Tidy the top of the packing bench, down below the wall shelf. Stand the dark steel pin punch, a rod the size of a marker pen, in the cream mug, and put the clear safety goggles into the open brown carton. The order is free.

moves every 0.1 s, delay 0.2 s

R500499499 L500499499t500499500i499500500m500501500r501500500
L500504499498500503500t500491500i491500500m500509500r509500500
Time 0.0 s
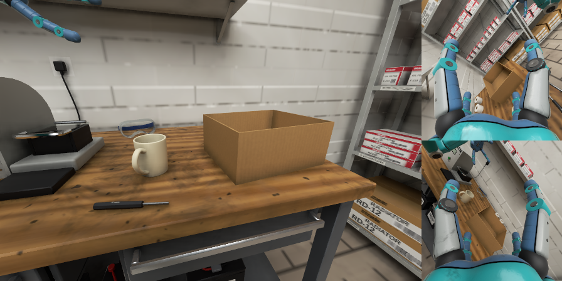C519 R547469270428507569569494572126t500427623i572500623m500572623r428500623e612526206 L445464322600507502501503400126t500573623i573500623m500427623r427500623e382526292

L500511500496499507500t500488500i488500500m500512500r512500500
L500519500494499511500t500489500i489500500m500511500r511500500
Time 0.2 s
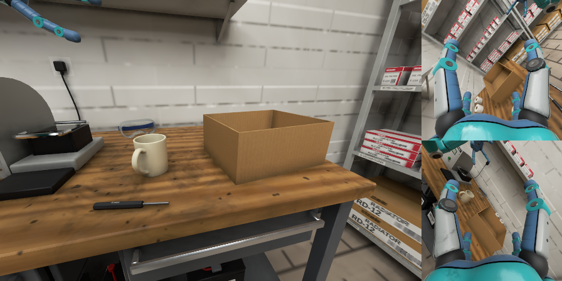C519 R547469270428507569569494572126t500427623i572500623m500572623r428500623e612526205 L445465322600509502501502400126t500571623i571500623m500430623r430500623e381526292

L501524500492498514500t500491500i489500500m500511500r511500500
L501527500491498516500t500494500i489500500m500511500r511500500
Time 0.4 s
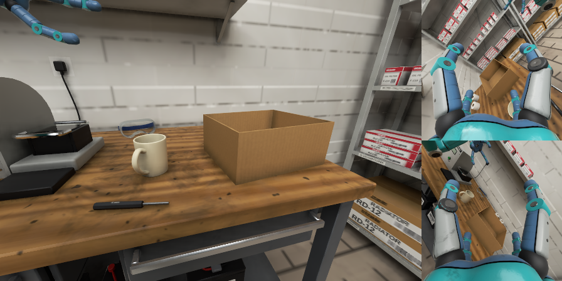C519 R547469270428507569569494572126t500427623i572500623m500572623r428500623e612526205 L445469322599517502502497400110t500562623i562500623m500438623r438500623e379525290

L501528500491497516500t500495500i489500500m500511500r511500500
L501529500491497517500t500495500i489500500m500511500r511500500
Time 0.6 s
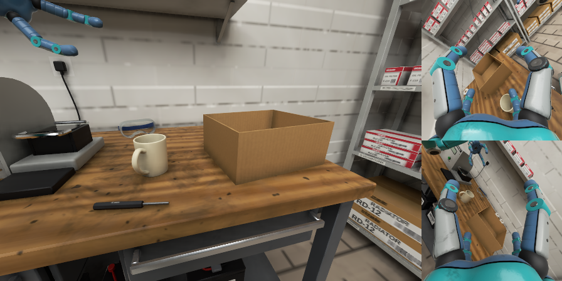C519 R547469270428507569569494572126t500427623i572500623m500572623r428500623e612526205 L445475323596528502505491401100t500557624i556500624m500444624r444500624e376523288

L501529500491496517500t500494500i489500500m500511500r511500500
L501528500491495516500t500493500i489500500m500511500r511500500
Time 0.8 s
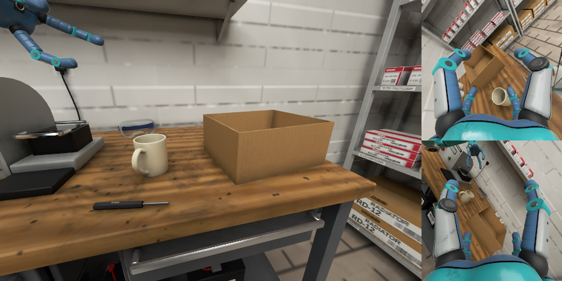C519 R547469270428507569569494572126t500427623i572500623m500572623r428500623e612526205 L446482323592540502509485401091t500555624i550500623m500450623r450500623e373520287

L502528500492495516500t500492500i489500500m500511500r511500500
L502528500492495517500t500491500i495500500m500505500r505500500
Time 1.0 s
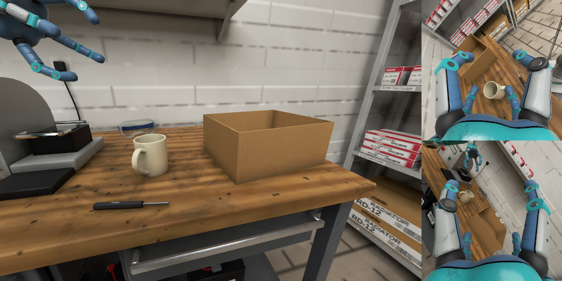C519 R547469270428507569569494572126t500427623i572500623m500572623r428500623e612526205 L446489323586551502515480403081t500551624i544500623m500456623r456500624e370518285

L502529501492494517500t500491500i495500500m500505500r505500500
L502529500493494516500t500490500e494488501
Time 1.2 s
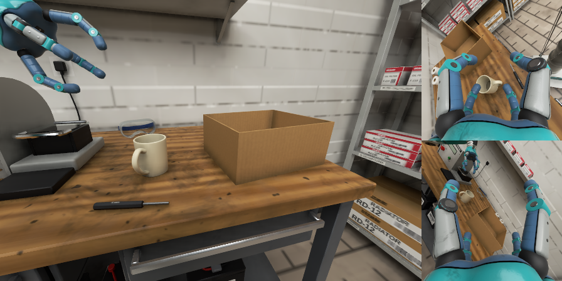C519 R547469270428507569569494572126t500427623i572500623m500572623r428500623e612526205 L446496323579562502521476405071t500546624i538500624m500462624r462500624e368514285

L502529500494494516500t500493499i486500497m500514497r514500497
L502528501494493517500t500496500i499500500m500501500r501500500
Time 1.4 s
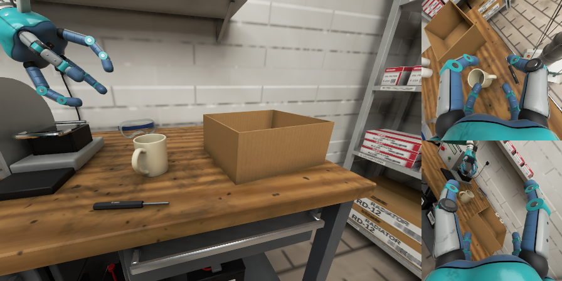C519 R547469270428507569569494572126t500427623i572500623m500572623r428500623e612526205 L446503323571571502528474408064t500540624i537500624m500463624r463500624e367511285

L502528500494492517500i501500500m500499500r499500500
L502528499495492517500
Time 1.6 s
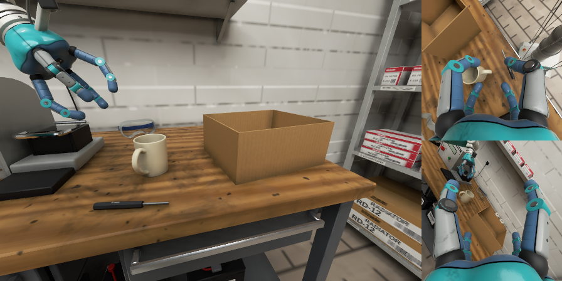C519 R547469270428507569569494572126t500427623i572500623m500572623r428500623e612526205 L447509324561579502537474411053t500536623i530500622m500470622r470500622e366507286

L502528499495492516500
L502526495496492516500
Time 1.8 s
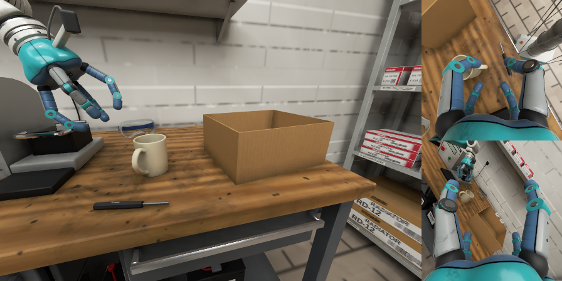C519 R547469270428507569569494572126t500427623i572500623m500572623r428500623e612526205 L447516324550587501545475414057t500536623i534500623m500466623r466500623e365503288

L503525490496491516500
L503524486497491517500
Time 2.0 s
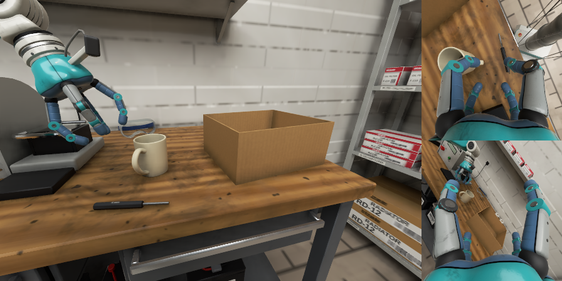C519 R547469270428507569569494572126t500427623i572500623m500572623r428500623e612526205 L447522323539592501553478418058t500536624i535500623m500465623r465500623e365498291

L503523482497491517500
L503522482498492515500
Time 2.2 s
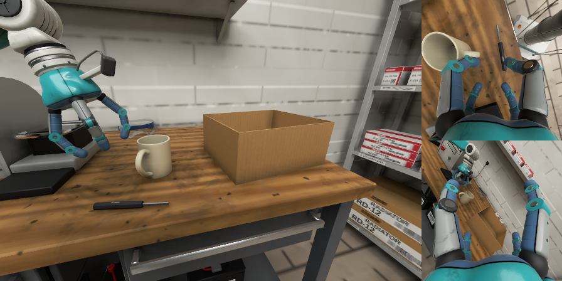C519 R547469270428507569569494572126t500427623i572500623m500572623r428500623e612526205 L447528320527596501562484423058t500536624i535500623m500465623r465500623e366493295

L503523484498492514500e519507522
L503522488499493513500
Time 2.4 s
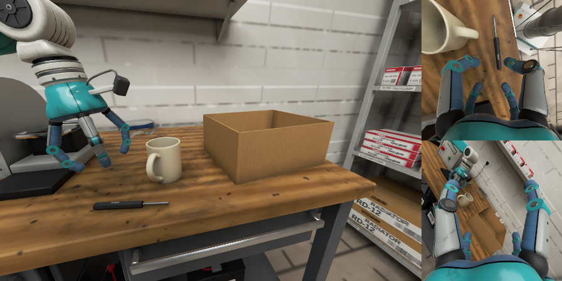C519 R547469270428507569569494572126t500427623i572500623m500572623r428500623e612526205 L448534317515599501568490427058t500536624i535500623m500465623r465500623e369490300

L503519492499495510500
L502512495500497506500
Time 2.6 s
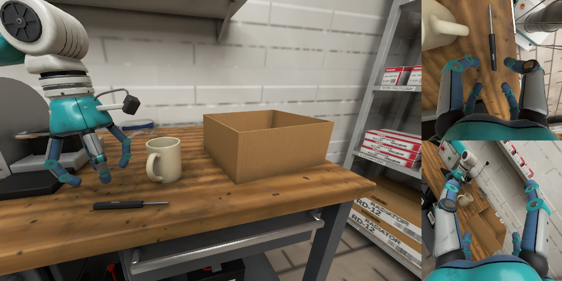C519 R547468270428507569569494572126t500427623i572500623m500572623r428500623e612526206 L448538314505600501573496432058t500536624i535500623m500465623r465500623e374494304

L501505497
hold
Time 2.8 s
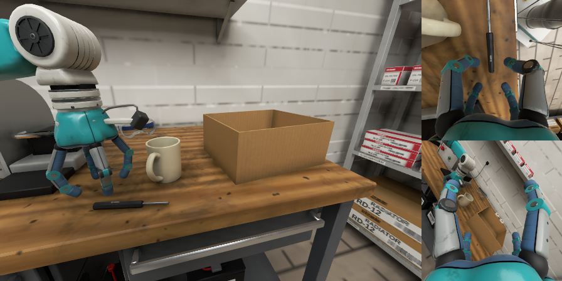C519 R547468270428507569569494572126t500427623i572500623m500572623r428500623e612526206 L448542313500600500575500434058t500536624i535500623m500465623r465500623e376497306

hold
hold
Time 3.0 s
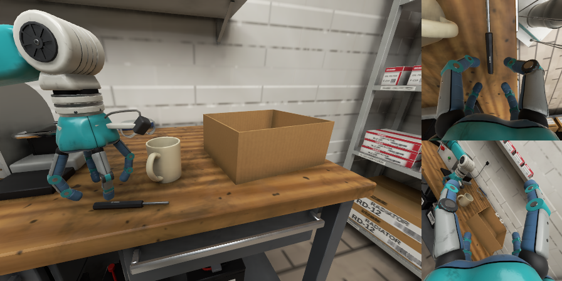C519 R547468270428507569569494572126t500427623i572500623m500572623r428500623e612526206 L448542313500600501575500434058t500536624i535500623m500465623r465500623e377497307

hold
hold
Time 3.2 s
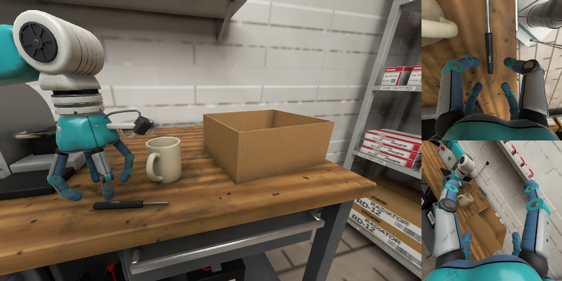C519 R547468270428507569569494572126t500427623i572500623m500572623r428500623e612526206 L448542313500600501575500434058t500536624i535500623m500465623r465500623e377497307

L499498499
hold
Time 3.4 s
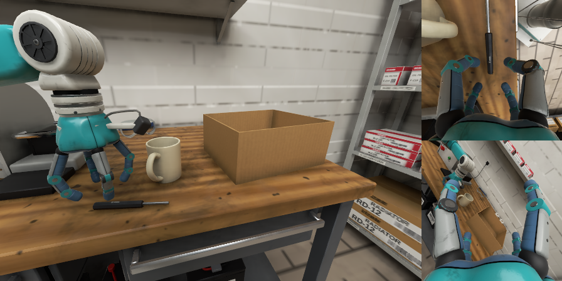C519 R547468270428507569569494572126t500427623i572500623m500572623r428500623e612526206 L448542313500600501575500434058t500536624i535500623m500465623r465500623e377497307

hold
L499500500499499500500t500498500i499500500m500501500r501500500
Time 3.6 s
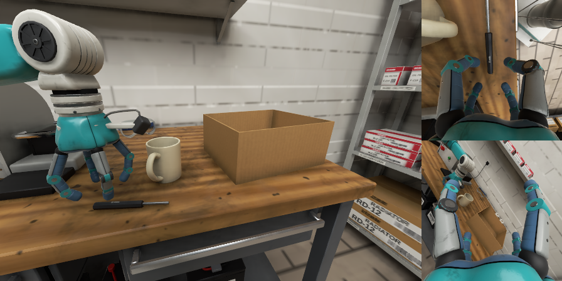C519 R547468270428507569569494572126t500427623i572500623m500572623r428500623e612526206 L448542313500600501575500434058t500536624i535500623m500465623r465500623e377497306

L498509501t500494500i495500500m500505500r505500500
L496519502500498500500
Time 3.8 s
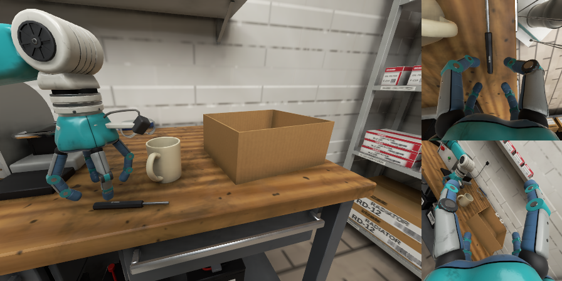C519 R547468270428507569569494572126t500427623i572500623m500572623r428500623e612526206 L448542313500600500575500434058t500536624i535500623m500465623r465500623e376497306

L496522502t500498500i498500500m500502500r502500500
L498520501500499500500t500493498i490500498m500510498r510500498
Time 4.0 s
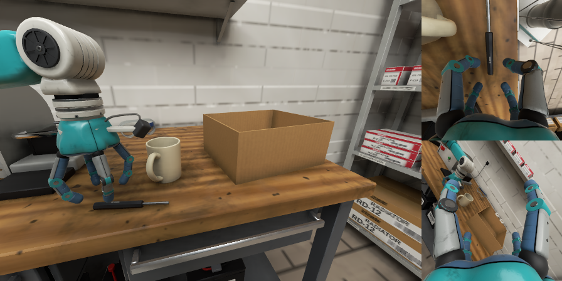C519 R547469270428507569569494572126t500427623i572500623m500572623r428500623e612526206 L447546313500600500576500435051t500531624i532500623m500468623r468500623e376499305

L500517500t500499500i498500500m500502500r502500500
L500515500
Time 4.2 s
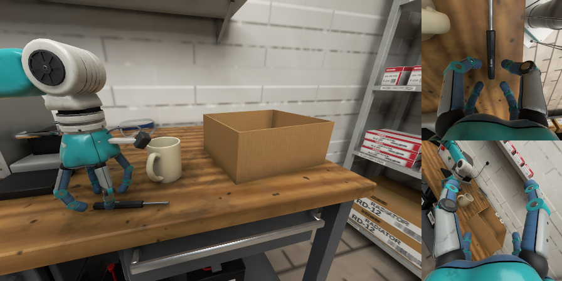C519 R547468270428507569569494572126t500427623i572500623m500572623r428500623e612526206 L447551314500600500576500436048t500530623i531500623m500469623r469500623e375501304

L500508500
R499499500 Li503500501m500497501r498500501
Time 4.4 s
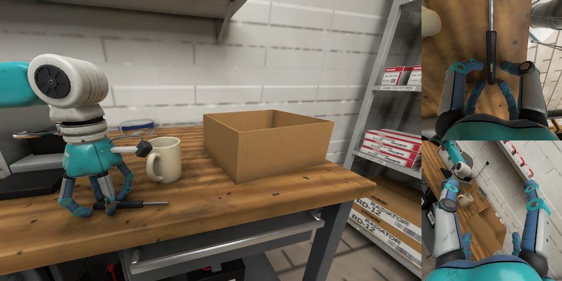C519 R547468270428507569569494572126t500427623i572500623m500572623r428500623e612526206 L447554314500600500577500436042t500528623i527500622m500473622r472500622e375503303

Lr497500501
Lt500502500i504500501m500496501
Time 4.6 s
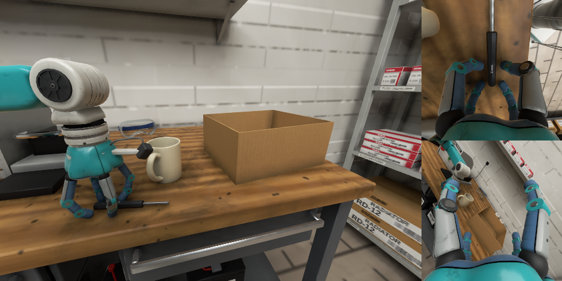C519 R547469270428507569569494572126t500427623i572500623m500572623r428500623e612526206 L447554314500600500577500436042t500528623i527500622m500473622r472500622e376503304

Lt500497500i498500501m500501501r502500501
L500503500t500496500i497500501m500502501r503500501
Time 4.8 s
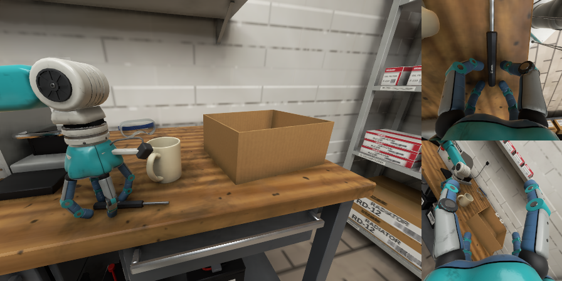C519 R547469270428507569569494572126t500427623i572500623m500572623r428500623e612526206 L447554314500600500577500436042t500528623i527500622m500473622r472500622e376503303

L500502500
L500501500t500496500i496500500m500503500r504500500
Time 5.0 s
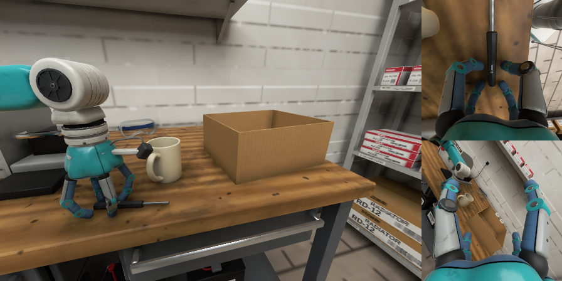C519 R547469270428507569569494572126t500427623i572500623m500572623r428500623e612526206 L447554314500600500577500436040t500526623i527500623m500473622r472500623e376503304

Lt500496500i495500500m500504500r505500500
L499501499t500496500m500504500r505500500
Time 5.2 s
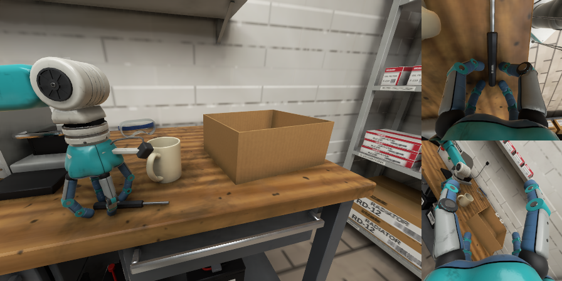C519 R547468270428507569569494572126t500427623i572500623m500572623r428500623e612526206 L447554314500600500577500436036t500524623i525500623m500474623r474500623e376503304

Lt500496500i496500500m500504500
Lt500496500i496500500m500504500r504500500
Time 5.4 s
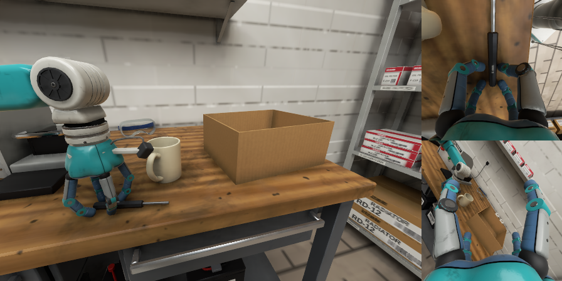C519 R547468270428507569569494572126t500427623i572500623m500572623r428500623e612526206 L447554314500600500577500436032t500522623i523500623m500477623r476500623e376503303

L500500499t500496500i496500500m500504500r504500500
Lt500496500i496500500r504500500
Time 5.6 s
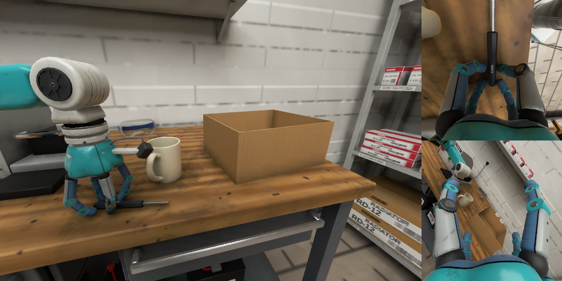C519 R547468270428507569569494572126t500427623i572500623m500572623r428500623e612526206 L447554314500600500577500436027t500519623i521500623m500479623r478500623e376503303

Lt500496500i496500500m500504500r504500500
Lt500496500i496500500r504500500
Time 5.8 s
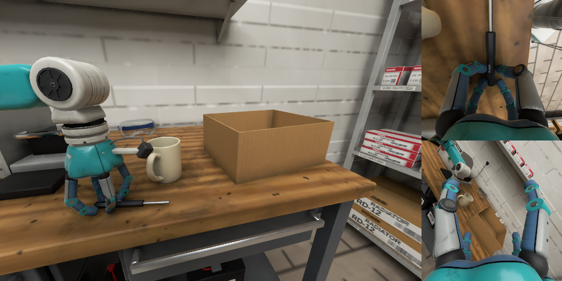C519 R547468270428507569569494572126t500427623i572500623m500572623r428500623e612526206 L447554314500600500577500436023t500517623i519500623m500481623r480500623e376503303

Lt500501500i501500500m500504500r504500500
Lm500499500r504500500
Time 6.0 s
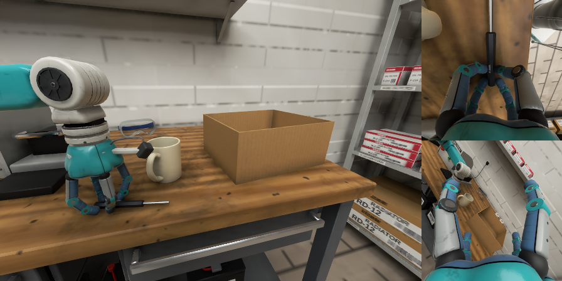C519 R547468270428507569569494572126t500427623i572500623m500572623r428500623e612526206 L447554314500600500577500436021t500516623i518500623m500482623r482500623e376503303

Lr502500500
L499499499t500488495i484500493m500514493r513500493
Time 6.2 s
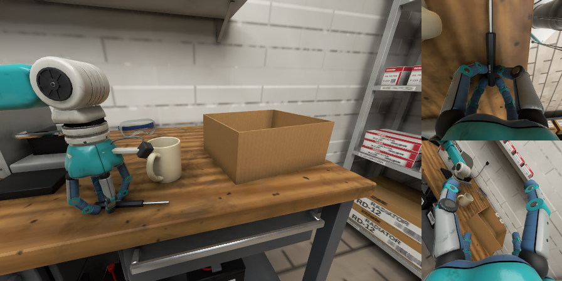C519 R547468270428507569569494572126t500427623i572500623m500572623r428500623e612526206 L447554314500600500577500436021t500517623i519500623m500482623r484500623e376503303

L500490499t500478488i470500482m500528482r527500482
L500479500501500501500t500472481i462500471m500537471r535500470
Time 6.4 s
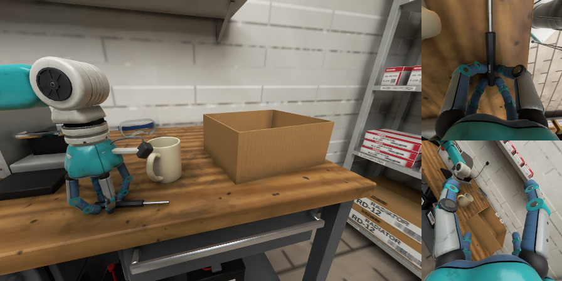C519 R547468270428507569569494572126t500427623i572500623m500572623r428500623e612526206 L447554314500600500577500436020t500516623i518500623m500482622r485500623e376503303

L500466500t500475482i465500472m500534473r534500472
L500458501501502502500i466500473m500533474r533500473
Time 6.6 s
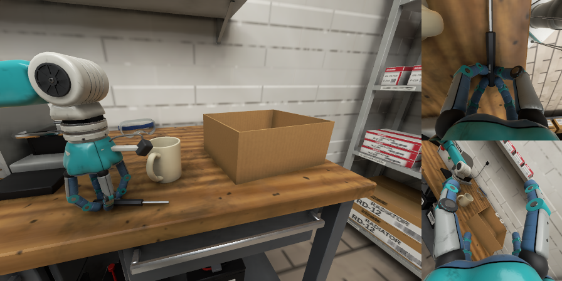C519 R547468270428507569569494572126t500427623i572500623m500572623r428500623e612526206 L447550314499600500577501436015t500513622i515500622m500485621r487500621e376501304

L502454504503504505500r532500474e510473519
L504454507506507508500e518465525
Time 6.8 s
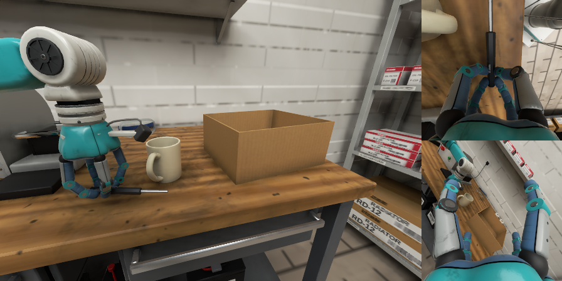C519 R547468270428507569569494572126t500427623i572500623m500572623r428500623e612526206 L447541314498600501576502435014t500513622i515500622m500485621r487500621e377496307

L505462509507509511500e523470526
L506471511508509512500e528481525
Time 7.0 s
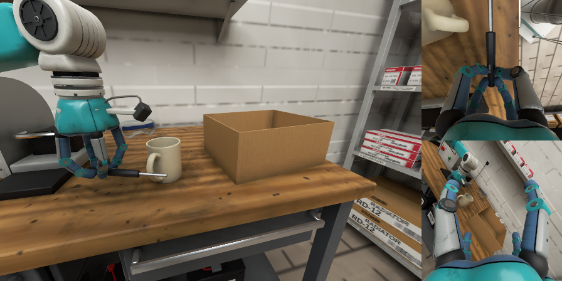C519 R547469270428507569569494572126t500427623i572500623m500572623r428500623e612526206 L448531316493600505572509432014t500513622i515500622m500485621r487500621e380489312

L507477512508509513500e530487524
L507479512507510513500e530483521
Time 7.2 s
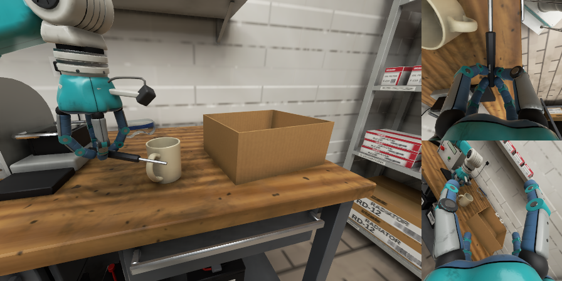C519 R547469270428507569569494572126t500427623i572500623m500572623r428500623e612526206 L449525318484598512566520428014t500513622i515500622m500485621r487500621e386484318

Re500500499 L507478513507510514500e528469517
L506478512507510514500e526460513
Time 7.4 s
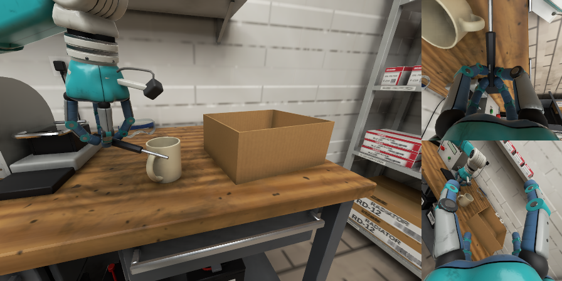C519 R547468270428507569569494572126t500427623i572500623m500572623r428500623e612526206 L450520321475595518559530425014t500513622i515500622m500485621r487500621e393480322

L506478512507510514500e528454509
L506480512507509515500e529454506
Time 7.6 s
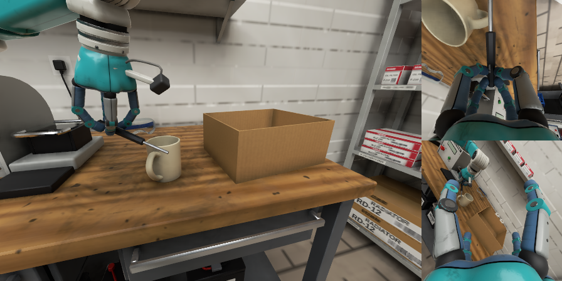C519 R547469270428507569569494572126t500427623i572500623m500572623r428500623e612526205 L451516324467591525549539422014t500513622i515500622m500485621r487500621e398472325

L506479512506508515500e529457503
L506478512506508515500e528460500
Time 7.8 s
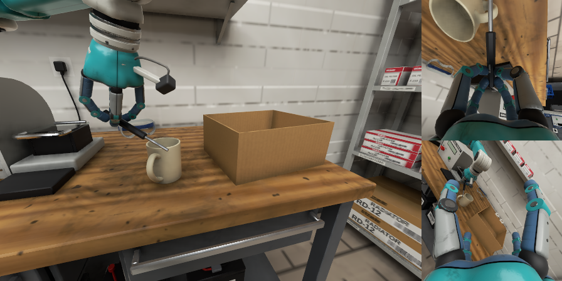C519 R547469270428507569569494572126t500427623i572500623m500572623r428500623e612526206 L452512327459585532539548421014t500513622i515500622m500485621r487500621e405462327

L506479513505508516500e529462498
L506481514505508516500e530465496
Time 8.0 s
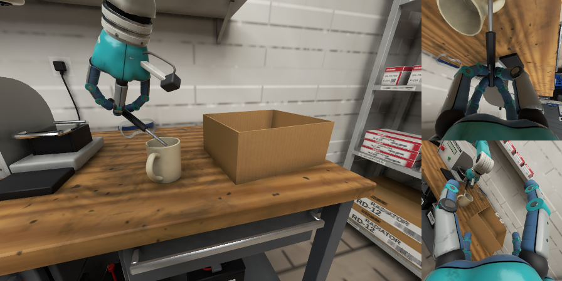C519 R547469270428507569569494572126t500427623i572500623m500572623r428500623e612526205 L453508330452579537529555421014t500513622i515500622m500485621r487500621e411454327

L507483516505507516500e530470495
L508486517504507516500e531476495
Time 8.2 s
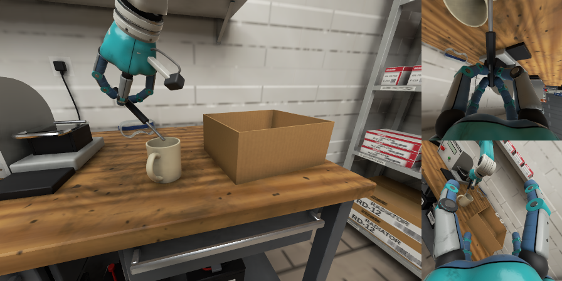C519 R547469270428507569569494572126t500427623i572500623m500572623r428500623e612526206 L454504333445571543517560422014t500513622i515500622m500485621r487500621e417446327

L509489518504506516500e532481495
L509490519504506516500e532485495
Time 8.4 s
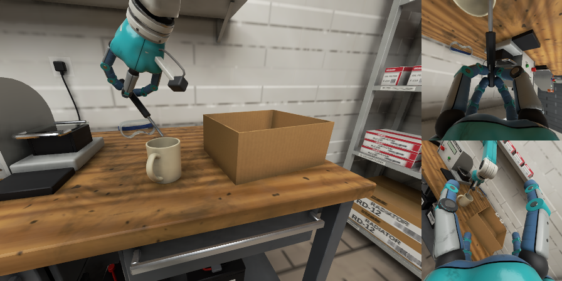C519 R547469270428507569569494572126t500427623i572500623m500572623r428500623e612526205 L456501337439563548505564423014t500513622i515500622m500485621r487500621e424440325

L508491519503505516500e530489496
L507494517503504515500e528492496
